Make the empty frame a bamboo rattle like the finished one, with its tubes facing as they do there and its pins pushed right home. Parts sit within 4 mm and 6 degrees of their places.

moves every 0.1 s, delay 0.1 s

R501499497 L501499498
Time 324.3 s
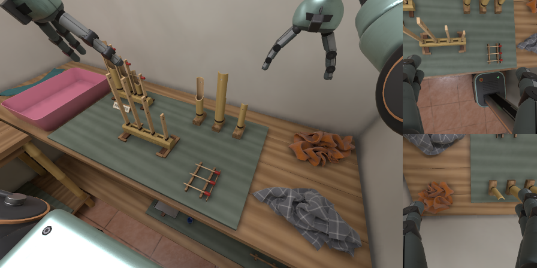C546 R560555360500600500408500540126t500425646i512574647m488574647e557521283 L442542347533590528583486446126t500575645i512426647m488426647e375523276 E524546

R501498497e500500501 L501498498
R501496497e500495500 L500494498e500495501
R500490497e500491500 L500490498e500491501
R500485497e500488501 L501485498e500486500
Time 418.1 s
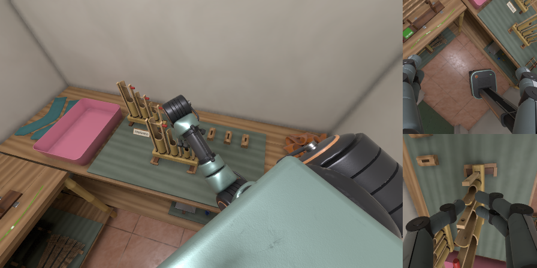C551 R489657361508596527473528408014t500484645i512515646m488515646e530630287 L370540236491590542587486547126t500575645i512426647m488426647e399522144 E462552

R539541475503501498500
R539541475503501498500
R539542474503500499500
R539541475503499499500
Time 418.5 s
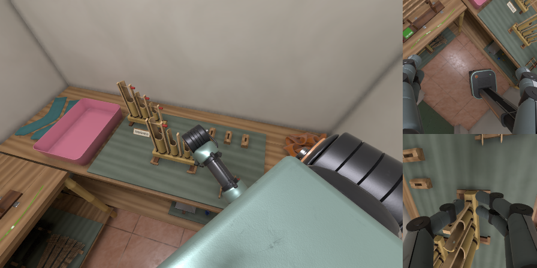C551 R506674351511594531473533410015t500483646i512516647m488516647e548633271 L370540236491590542587486547126t500575645i512426647m488426647e400522144 E462552

R539541475503499500500
R539541475503499500500
R539541474502498500500
R535537477501498501500
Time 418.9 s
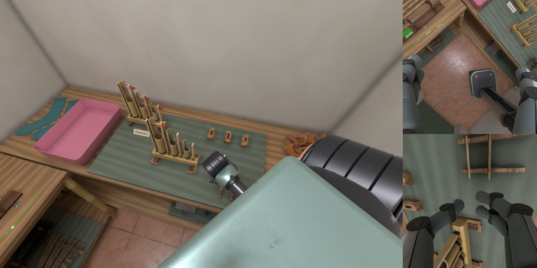C551 R521692340510593535475536410015t500483646i512516647m488515647e566629259 L370540237491590543587486547126t500575645i512426647m488426647e399522144 E462552

R530531481501498501500
R522522486
R513514491500499500500
R506506496
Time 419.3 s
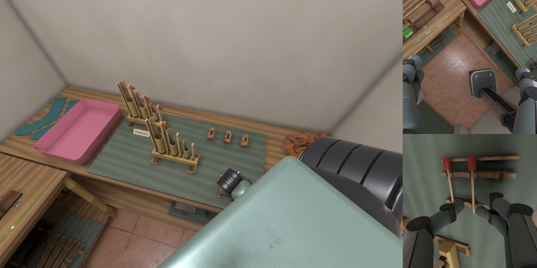C551 R530702334509593536476537410015t500483646i512516647m488516647e574625255 L370540237491590543587486547126t500575645i512426647m488426647e399522145 E462552

hold
hold
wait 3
R501500501
R500500501
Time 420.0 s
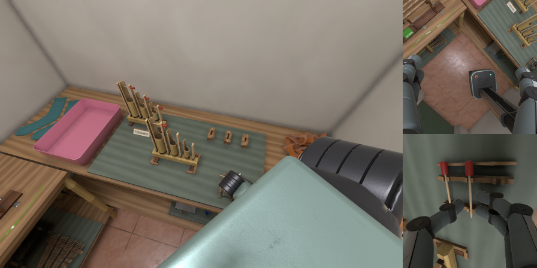C551 R531702334509593536477537410015t500483646i512516647m488516647e575625255 L370540237491590543587486547126t500575645i512426647m488426647e399522144 E462552

hold
hold
hold
R501504501
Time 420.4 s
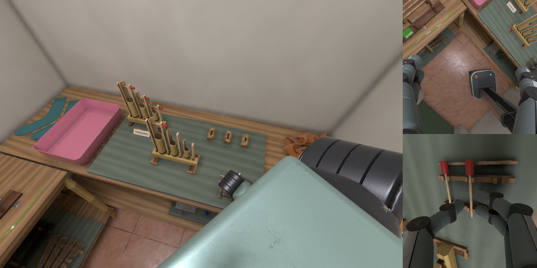C551 R531702334509593536477537410015t500483646i512516647m488516647e575625255 L370540237491590543587486547126t500575645i512426647m488426647e399522144 E462552

R502509503
R503513504
R503514505
R502513504
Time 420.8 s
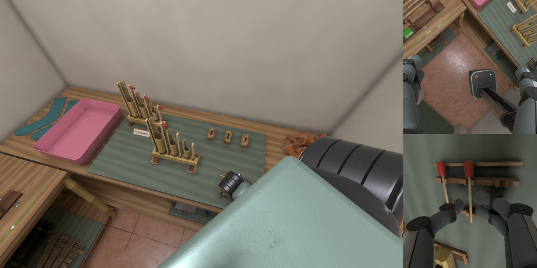C551 R531708336509593536477537410015t500483646i512516647m488516647e573626257 L370540237491590543587486547126t500575645i512426647m488426647e399522144 E462552

R502510504
R502505502501501500500
hold
R501500499500500500500
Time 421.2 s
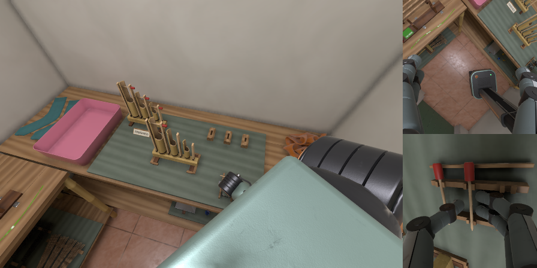C551 R532710337509593537476538411015t500483646i512516647m488516647e572626258 L370540237491590543587486547126t500575645i512426647m488426647e399522144 E462552

hold
hold
Rt500505500i500495500m500495500
Ri500494500
Rt500506500i500494500m500495500
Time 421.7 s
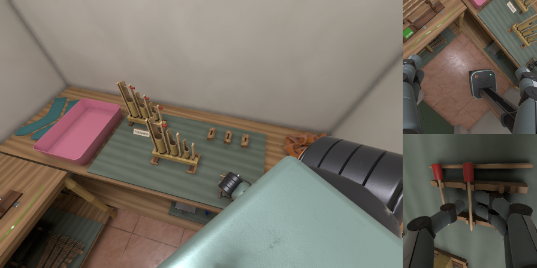C551 R532710337509593536476538410009t500487646i512513647m488513647e573626258 L370540237491590543587486547126t500575645i512426647m488426647e399522144 E462552

Rt500506500i500494500m500494500
Rt500505500i500494500m500494500
Ri500494500m500494500
Rt500503498i500497498m500498498
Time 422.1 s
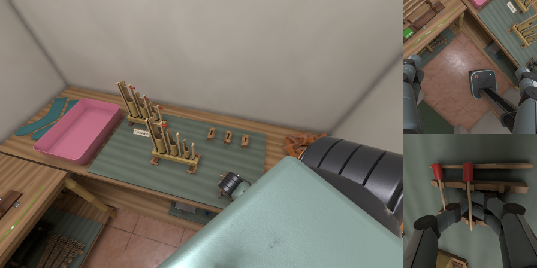C551 R532710337509593536476538410001t500490647i512508648m488508648e573626258 L370540237491590543587486547126t500575645i512426647m488426647e399522145 E462552

Rt500507496i500495497m500496497
R501499500t500508496m500496497
R501494500i500495498m500495498
R500488500
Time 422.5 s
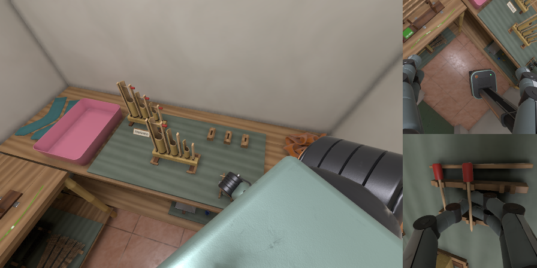C551 R532709337509593536476538410000t500491645i512508647m488508646e573626258 L370540237491590543587486547126t500575645i512426647m488426647e399522144 E462552

R497482503500500501500
R493476507499499503500
R485471516498498506500
R478467523498497509500
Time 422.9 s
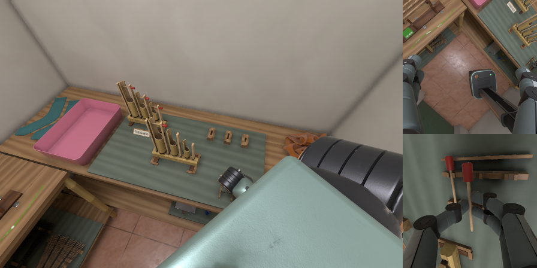C551 R528700340505593535476535410000t500491645i512508647m488508647e576625261 L370540237491590543587486547126t500575645i512426647m488426647e399522145 E462552

R472464527497496510500
R470462528497496510500
R469461528496496510500
R469460526496497508500
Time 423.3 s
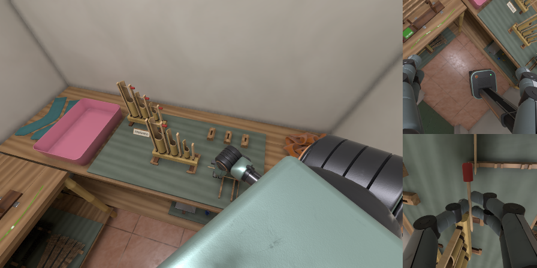C551 R515685351490595531477528407000t500491645i512508647m488508647e576626276 L370540237491590543587486547126t500575645i512426647m488426647e399522144 E462552

R469459524496498504500
R468459523497500499500
R468461525498503493500
R467463527499505488500
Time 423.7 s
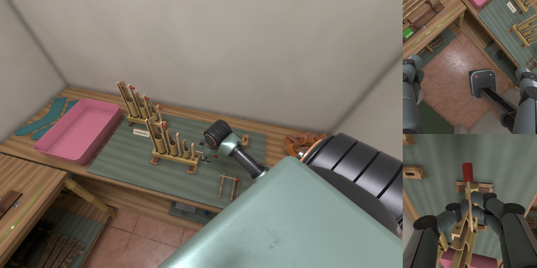C551 R501668361490596527477524406000t500491645i512508647m488508647e560629289 L370540237491590542587486547126t500575645i512426647m488426647e399522144 E462552

R470472523500504487500
R473481518500503489500
R480492510500502494500
R487499505
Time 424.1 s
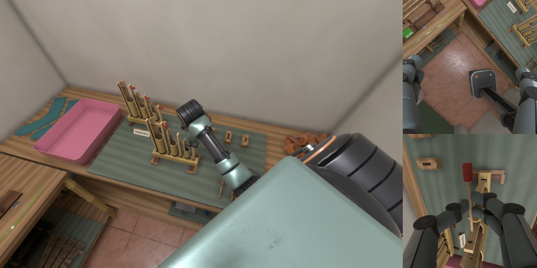C551 R491659369506596526476527407000t500491645i512508647m488508647e535629295 L370540236491590542587486547126t500575645i512426647m488426647e400522144 E462552

R495501501501500500500
R501500500
hold
Ri500494497
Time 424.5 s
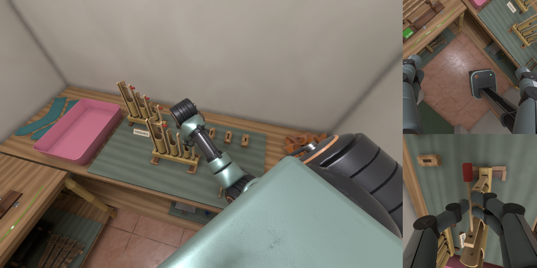C551 R489660370506596527476527407000t500491645i512508647m488508647e532628295 L370540236491590543587486547126t500575645i512426647m488426647e399522144 E462552

R500500500
R499500501500502498500
R497500502500503497500
R494500503
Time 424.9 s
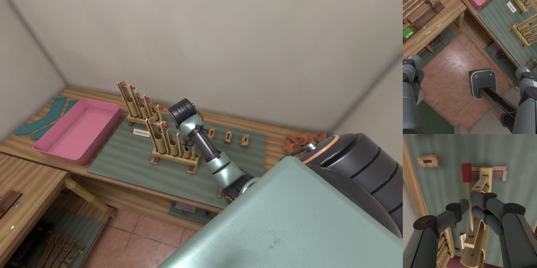C551 R488660370509596526474528407000t500491645i512508647m488509647e530628295 L370540236491590542587486547126t500575645i512426647m488426647e400522144 E462552

R492499503
R490499502
R490499503
R493501502501500503500
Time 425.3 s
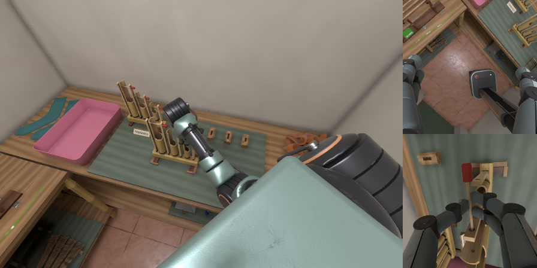C551 R484660371510596526474528408000t500491645i512508647m488508647e525627296 L370540236491590543587486547126t500575645i512426647m488426647e400522144 E462552

R496501501502500507500
R498502501502500510500
R498502501502500510500
R499502501502500508500
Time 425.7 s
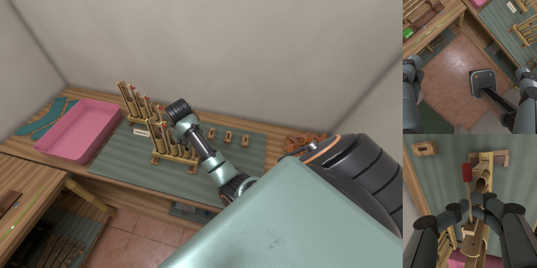C551 R481661372499596529471527408000t500491645i512508647m488508647e529628295 L370540236491590543587486547126t500575645i512426647m488426647e400522144 E462552

R499501500502500506500
R499500500501500504500
hold
hold
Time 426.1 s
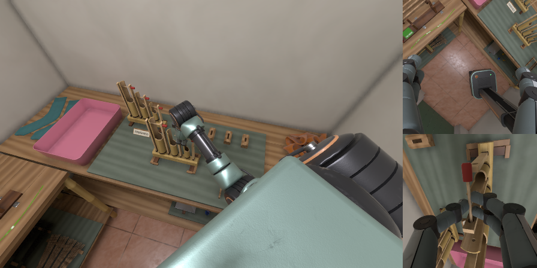C551 R480662372493595530469527409000t500491645i512508647m488508647e532628295 L370540236491590543587486547126t500575645i512426647m488426647e400522144 E462552

hold
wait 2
R502500500
R503500500
hold
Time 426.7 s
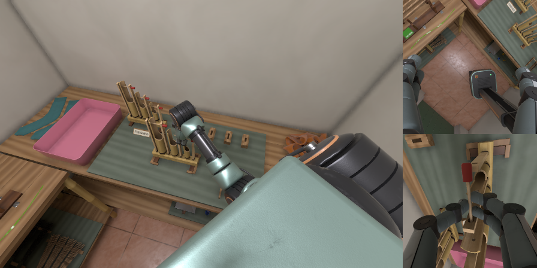C551 R481662372493595530469527409000t500491645i512508647m488508647e532629295 L370540236491590543587486547126t500575645i512426647m488426647e400522144 E462552

hold
hold
Rt500503499i500497499m500497499
Rt500501500i500499500m500499500
Rt500498500i500502500m500502500
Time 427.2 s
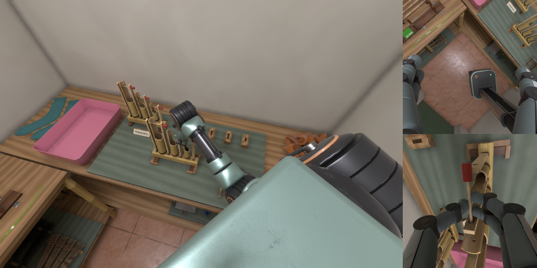C551 R481662372493595530469527409000t500491646i512508647m488509647e532629295 L370540236491590543587486547126t500575645i512426647m488426647e400522144 E462552

Rt500497500i500503500m500503500
Rt500496500i500504500m500504500
Rt500492500i500508500m500508500
Rt500492500i500508500m500508500
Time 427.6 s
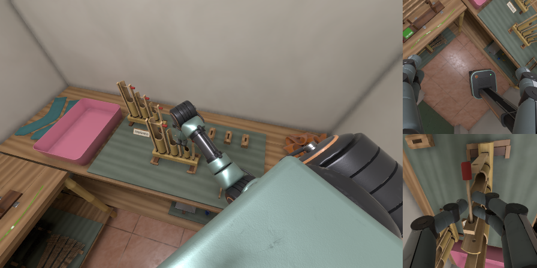C551 R481662372493595530469527409009t500486646i512512647m488513647e532629295 L370540236491590543587486547126t500575645i512426647m488426647e400522144 E462552

hold
hold
hold
R504500499t500499500
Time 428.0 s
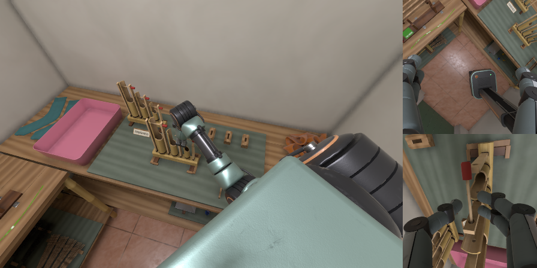C551 R481662372493595530469527409021t500481646i512518647m488519647e532629295 L370540236491590543587486547126t500575645i512426647m488426647e400522144 E462552

R509501497501500501500
R515502496501499502500
R522503494501499503500
R523503494501499503500
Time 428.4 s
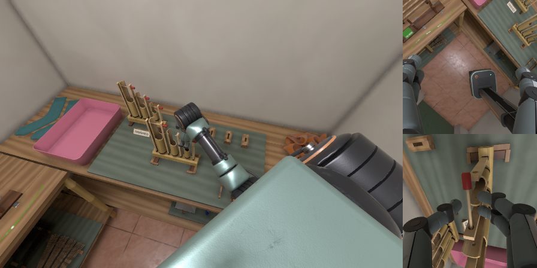C551 R486663371491594531469527409022t500480646i512519647m488519647e540630293 L370540236491590543587486547126t500575645i512426647m488426647e400522144 E462552

R519503495
R512502497500499501500
hold
hold
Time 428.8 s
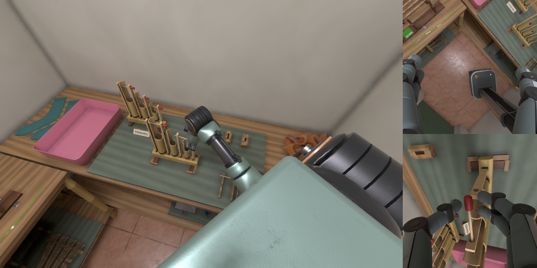C551 R491664369488594532470527409022t500480646i512519647m488519647e547630292 L370540236491590543587486547126t500575645i512426647m488426647e399522144 E462552

hold
hold
hold
R502499500500499501500t500505500i500495500m500495500
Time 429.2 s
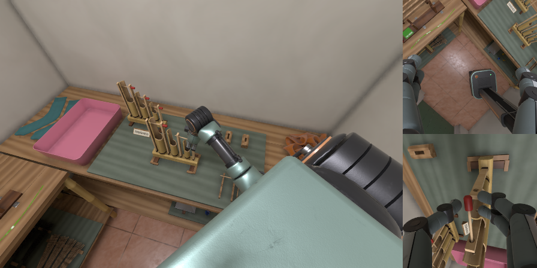C551 R491664369488594532470527409022t500480646i512519647m488519647e547630292 L370540236491590543587486547126t500575645i512426647m488426647e400522144 E462552

R503499501501498502500i500494500
R503500501501497502500t500506500m500494500
R503500501500497501500t500506500i500494500m500494500
R502500501500498501500t500506500i500494500m500494500
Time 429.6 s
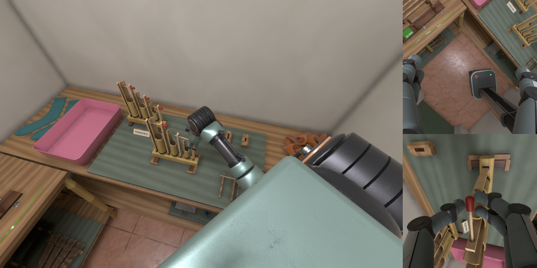C551 R491664370485594532473527408010t500486646i512513647m488513647e550630293 L370540236491590543587486547126t500575645i512426647m488426647e399522144 E462552

Rt500501500i500497500m500494500
Rt500503498i500497498m500498498
Rt500507496i500495497m500496497
Rm500497498
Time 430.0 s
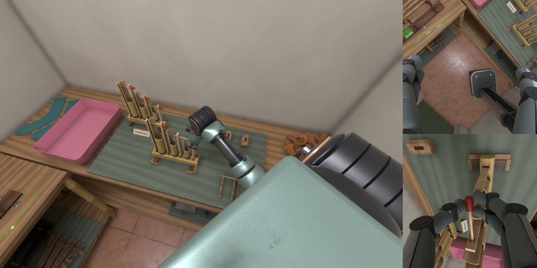C551 R491664370485593532473527408008t500486646i512511647m488511647e551630293 L370540236491590543587486547126t500575645i512426647m488426647e400522144 E462552

R501499499m500496499
R500498499499501497500t500506498
R500496499499501494500
R498493499498501491500
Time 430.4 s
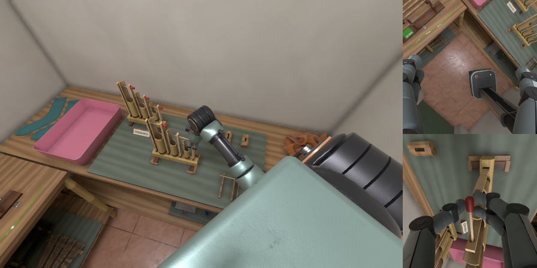C551 R491663370489594531474528408007t500487645i512512647m488511647e547630293 L370540236491590542587486547126t500575645i512426647m488426647e399522144 E462552

R497491499497502489500
R496491500497503489500
R494492500498502490500
R492495501498501493500
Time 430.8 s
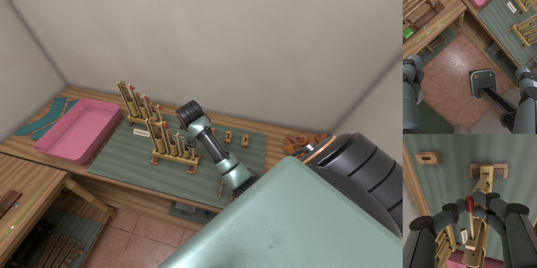C551 R490660370504596528475528407007t500487645i512512647m488511647e535629295 L370540236491590542587486547126t500575645i512426647m488426647e400522144 E462552

R492498501
R496499501
hold
R501499500
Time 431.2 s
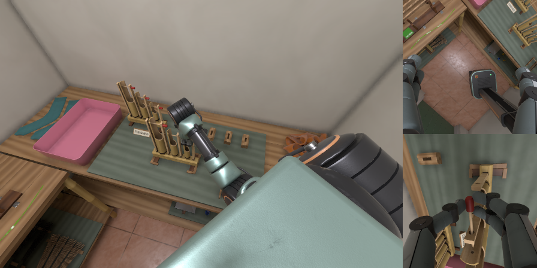C551 R487660370507596527475528407007t500487645i512512647m488511647e530628295 L370540236491590543587486547126t500575645i512426647m488426647e400522144 E462552

hold
hold
hold
R499500500500501500500
R497500500500503501500
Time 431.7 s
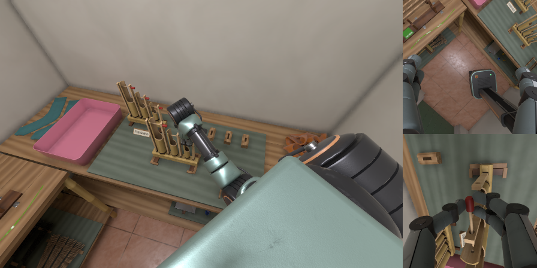C551 R487660371507596527475528407007t500487645i512512647m488511647e530628295 L370540236491590543587486547126t500575645i512426647m488426647e400522144 E462552

R494499501
R492499502
R491499502
R491499503
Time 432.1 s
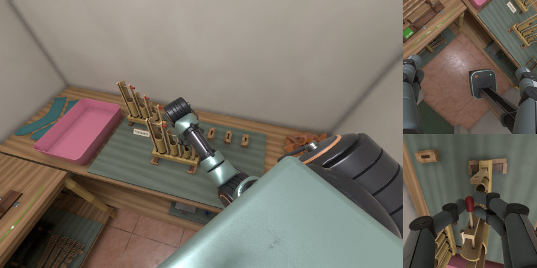C551 R483660371507596527473528408007t500487645i512511647m488511647e526627296 L370540236491590543587486547126t500575645i512426647m488426647e400522144 E462552

R492500503
R492499502
R496499501
hold
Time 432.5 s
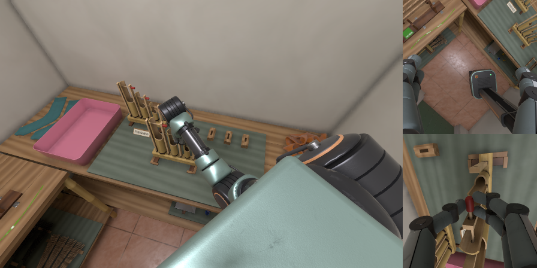C551 R480660372507596527473527408007t500487645i512511647m488511647e523626296 L370540236491590542587486547126t500575645i512426647m488426647e400522144 E462552

hold
Rt500505498i500497499
Rt500502500i500499500m500499500
Rt500499500i500501500m500501500
Rt500498500i500502500m500502500
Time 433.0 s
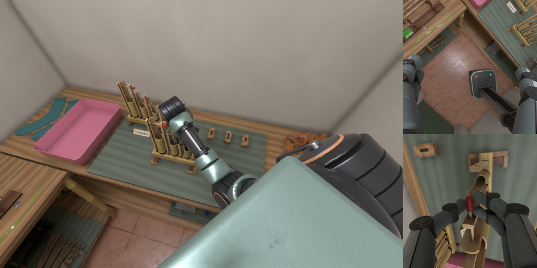C551 R480660372507596527473528408009t500486646i512512647m488512647e523626296 L370540236491590543587486547126t500575645i512426647m488426647e400522144 E462552

Rt500497500i500503500m500504500
Rt500496500i500505500m500505500
Rt500496500m500505500
hold
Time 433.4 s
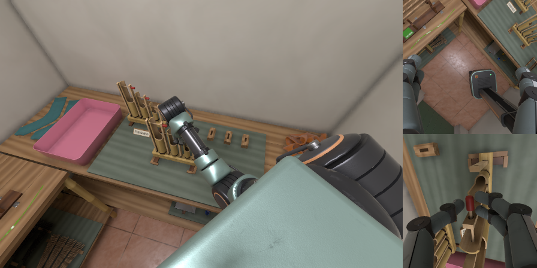C551 R480660372507596527473528408017t500482646i512516647m488517647e523626296 L370540236491590543587486547126t500575645i512426647m488426647e400522144 E462552

hold
hold
R502499499500499500500
R506500499
R511500497501499499500
